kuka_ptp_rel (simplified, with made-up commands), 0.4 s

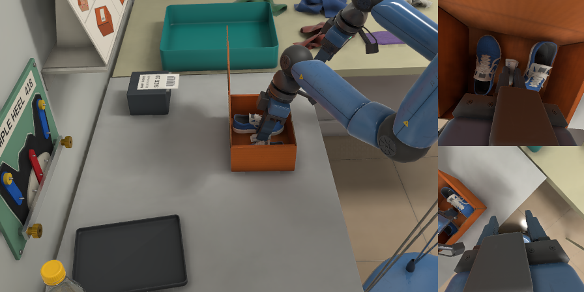R joints -17 6 113 -5 -94 11, 528 -96 146, 42 4 -91, 9 -100 0, 60. L joints -17 12 86 -16 -88 56, 546 138 33, 24 21 -95, 65 -76 -1, 13. Torso joints 722. Base. Camera -22 924 826, 51 -56 -65, -75 -66 -3

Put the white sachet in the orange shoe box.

R: PTP_REL {A1 -0.07, A2 0.00, A3 0.03, A4 -0.05, A5 -0.03, A6 0.05}
L: PTP_REL {A1 0.07, A2 -0.17, A3 -1.58, A4 -0.10, A5 1.94, A6 0.58}
L: GRIP(32.0)
